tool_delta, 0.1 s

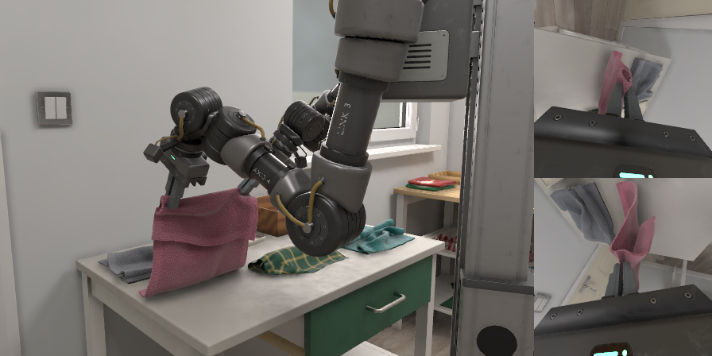R -52 184 1032, -66 75 -6, 60 48 -64, 4. L -195 184 892, -33 88 34, -61 -47 64, 7. Base. Camera 410, 0 15 99, 100 0 0

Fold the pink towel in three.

R485477470508493493496 L500523466489500500501 B500500500
